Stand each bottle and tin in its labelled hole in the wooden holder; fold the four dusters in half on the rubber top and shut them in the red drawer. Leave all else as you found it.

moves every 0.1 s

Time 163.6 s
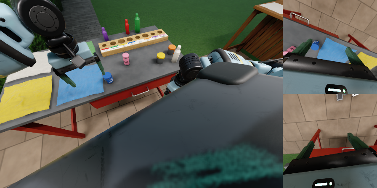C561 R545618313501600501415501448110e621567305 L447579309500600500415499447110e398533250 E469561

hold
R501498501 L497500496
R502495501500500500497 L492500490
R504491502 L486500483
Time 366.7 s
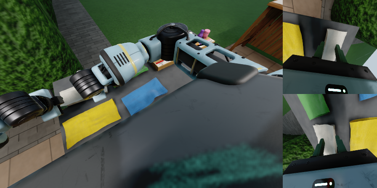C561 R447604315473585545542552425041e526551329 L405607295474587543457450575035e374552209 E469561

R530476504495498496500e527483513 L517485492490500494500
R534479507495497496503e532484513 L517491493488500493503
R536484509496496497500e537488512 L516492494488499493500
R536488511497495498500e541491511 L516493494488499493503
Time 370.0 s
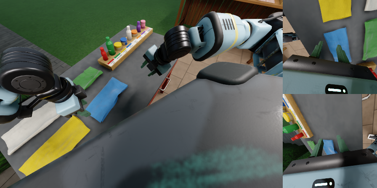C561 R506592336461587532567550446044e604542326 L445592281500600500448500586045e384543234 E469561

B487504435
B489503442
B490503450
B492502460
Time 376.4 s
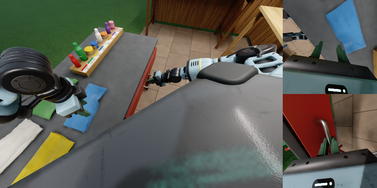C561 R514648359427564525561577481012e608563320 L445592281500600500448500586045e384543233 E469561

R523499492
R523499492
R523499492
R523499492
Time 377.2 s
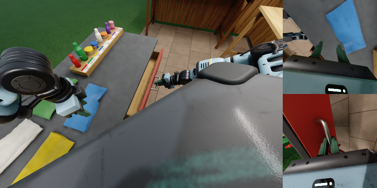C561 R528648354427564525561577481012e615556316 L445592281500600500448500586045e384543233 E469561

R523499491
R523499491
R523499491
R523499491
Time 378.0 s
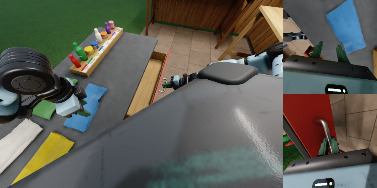C561 R542648349427564525561577481012e622551311 L445592281500600500448500586045e384543233 E469561

R523499491
R521499491
R520499492
R518499492
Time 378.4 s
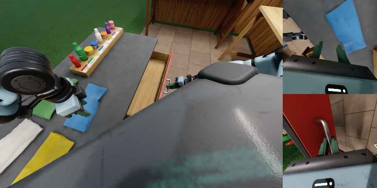C561 R549648347427564525561577481012e625549307 L445592281500600500448500586045e384543233 E469561

R516499493
R514499494499501500500
R512499494
R511499495
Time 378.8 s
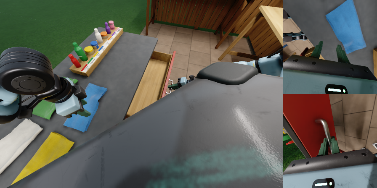C561 R552648346427564525561577481012e626548306 L445592281500600500448500586045e384543233 E469561

hold
hold
hold
R508499496
R510499495
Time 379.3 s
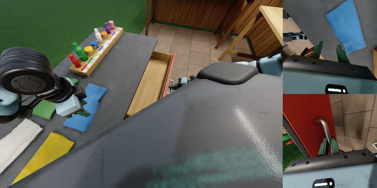C561 R553648345427564525561577481012e627548305 L445592281500600500448500586045e384543233 E469561

R512499494
R512499494
R512499494
R512499494
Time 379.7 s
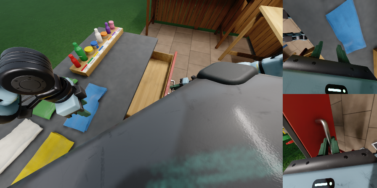C561 R556648345427564525561577481012e627548304 L445592281500600500448500586045e384543233 E469561

R512499494
R512499494
R512499494
R512499494
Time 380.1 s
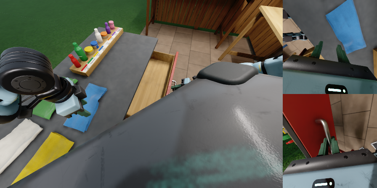C561 R558648344427564525561577481012e628547303 L445592281500600500448500586045e384543233 E469561

R512499494
R513498494
R513498494
R512498494
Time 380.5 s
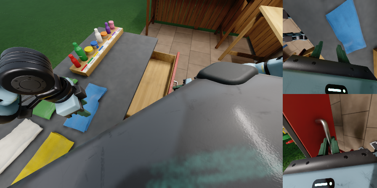C561 R560648343427564525562577481012e629547302 L445592281500600500448500586045e384543233 E469561

R511498494
R512498494
R512499494
R512499494
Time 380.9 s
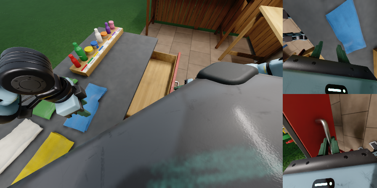C561 R562648342427564525561577481012e630546301 L445592281500600500448500586045e384543233 E469561

R512499494
R513499493
R513499493
R512499493
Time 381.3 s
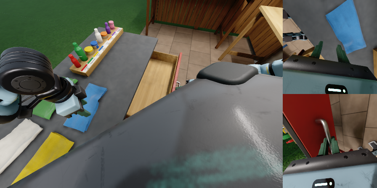C561 R565648341427564525561577481012e631546300 L445592281500600500448500586045e384543233 E469561

R512499494
R512499493
R513499493
R512499493
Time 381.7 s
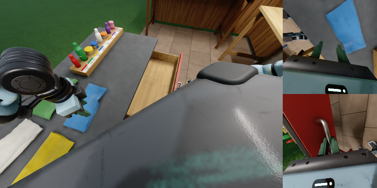C561 R567648341427564525561577481012e632545299 L445592281500600500448500586045e384543233 E469561

R512499493
R512499493
R512499493
R512499493
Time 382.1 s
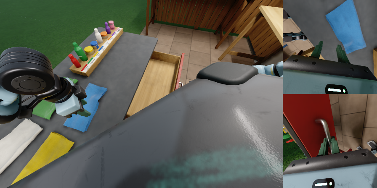C561 R569648340427564525561577481012e632545298 L445592281500600500448500586045e384543233 E469561

R513499493
R513499493
R513499493
R512499493
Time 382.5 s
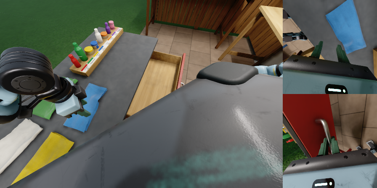C561 R572648339427564525561577481012e633544297 L445592281500600500448500586045e384543233 E469561

R512499493
R512498493
R513498493
R512498493
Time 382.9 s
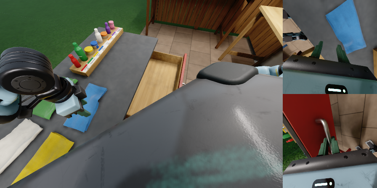C561 R574648338427564525561577481012e633544296 L445592281500600500448500586045e384543233 E469561

R512499493
R512499493
R513499493
R513499493
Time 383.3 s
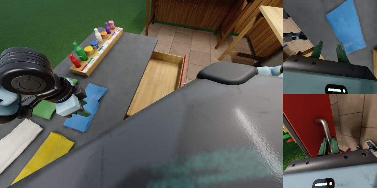C561 R576648337427564525561577481012e634543295 L445592281500600500448500586045e384543233 E469561

R513499493
R513499493
R513499493e503495497
R513499493e503495497
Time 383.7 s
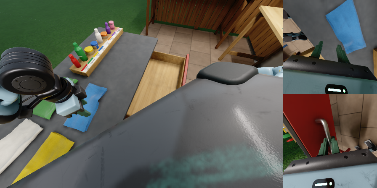C561 R579648337427564525561577481012e634543295 L445592281500600500448500586045e384543233 E469561

R512499493e503495496
R513499493
R513499493
R513499492
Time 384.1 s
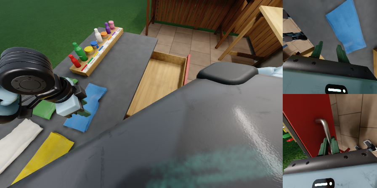C561 R581648336427564525561577481012e634542294 L445592281500600500448500586045e384543233 E469561

R513499493
R513499492
R513499492
R513499492
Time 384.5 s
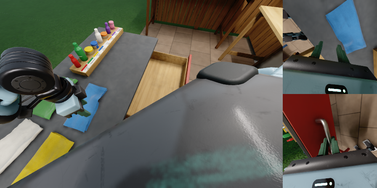C561 R584648335427564525561577481012e635542294 L445592281500600500448500586045e384543233 E469561

R513499492
R513499492
R513499492
R513499492
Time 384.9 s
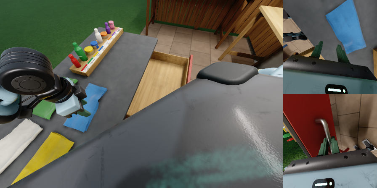C561 R586648334427564525561577481012e635541293 L445592281500600500448500586045e384543233 E469561

R513499492
R513499492
R513499492
R513499492
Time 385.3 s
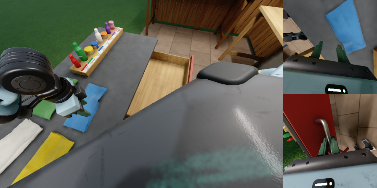C561 R588648333427564525561577481012e635541293 L445592281500600500448500586045e384543233 E469561

R513499492
R513499492
R513498492
R513498492
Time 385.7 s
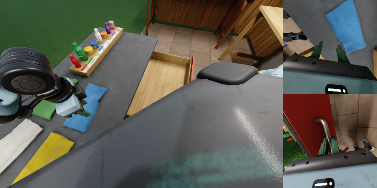C561 R591648333427564525561577481012e636540292 L445592281500600500448500586045e384543233 E469561

R513499492
R513499492
R513499492
R513499492
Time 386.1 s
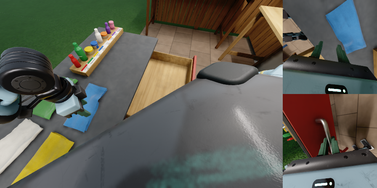C561 R593648332427564525561577481012e636540292 L445592281500600500448500586045e384543233 E469561

R513499492
R514499492
R512499492
R510499493
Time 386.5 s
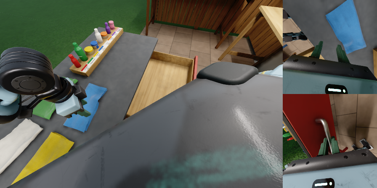C561 R595648331427564525561577481012e636540292 L445592281500600500448500586045e384543233 E469561

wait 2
R509499493
R511499492
R513499492
R514499492
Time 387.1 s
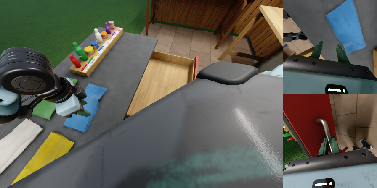C561 R596648331427564525561577481012e636540291 L445592281500600500448500586045e384543233 E469561

R514499492
R514499492
R514499492
R514499492
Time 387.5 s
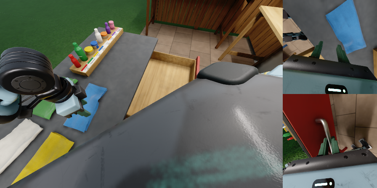C561 R598648330427564525561577481012e636540291 L445592281500600500448500586045e384543233 E469561

R514499492
R513498492
R512498492
hold
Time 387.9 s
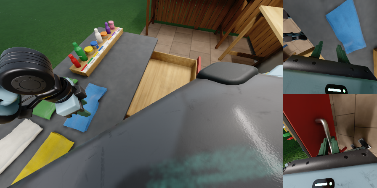C561 R601648329427564525561577481012e636540291 L445592281500600500448500586045e384543233 E469561

hold
R508498494
hold
R500500499500500500500
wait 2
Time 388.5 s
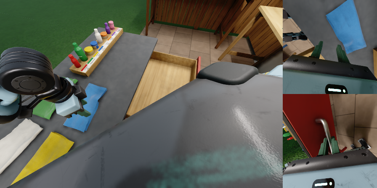C561 R600648330427564525561577482012e636540292 L445592281500600500448500586045e384543234 E469561

hold
R500500500
hold
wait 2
R499500500500500500518
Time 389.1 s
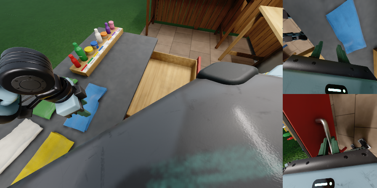C561 R601648330427564525561577482012e636540291 L445592281500600500448500586045e384543234 E469561

hold
hold
hold
R503499499
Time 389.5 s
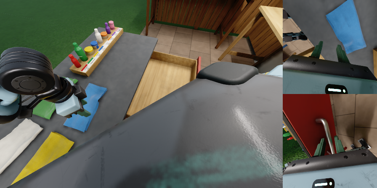C561 R600648329427564525561577482030e636540291 L445592281500600500448500586045e384543234 E469561

R512493495499501500500 L499500502
R520485491e504485490 L498500504500499500500
R523476490 L498500506500498500500
R520467493499500500500 L498500508500498500500
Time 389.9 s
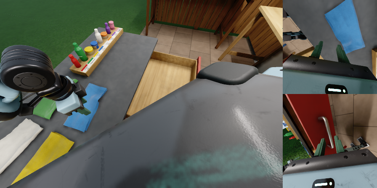C561 R609640326428564525561577480030e638534287 L445592284500600500447500585045e384543234 E469561

R510457498499500501500 L497500510500498500500
R499451503500500502500 L497500511500498500500
R487452508500500503500 L497500511500498500500
R476458513500501504500 L497500511500498500500
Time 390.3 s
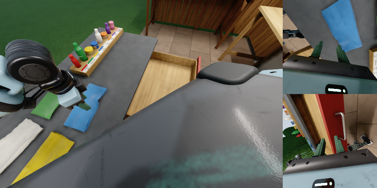C561 R607619328426562525559578479030e639519278 L443592288500600500444500583045e386543236 E469561

R465474519501500505500 L497500511500498500500
R457488523501500505500 L497500511500497500500
R453496525501500504500 L497500512
R453498525501500504500 L497500512500498500500
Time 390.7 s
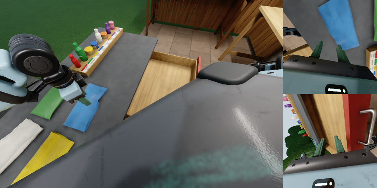C561 R587614338422557526554582481030e638518279 L442592293500600500441500581045e387543238 E469561

R453498524502500504500 L497499511501497500500
R453499524502500504500 L497499511
R453499524501500504500 L498500511500498500500
R452499525501500504500 L498500511500497500500
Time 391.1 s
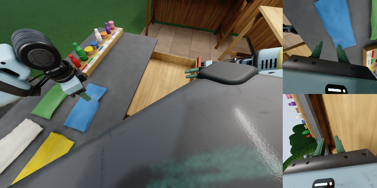C561 R566613349419551527548586482030e636526288 L441592298500600500438500579045e389543240 E469561

R453499524502501503500 L497500511
R453498523502501503500 L496500511500498500500
R452497521500501502500 L497500511500498500500
R456498518499502500503 L498500510500498500500
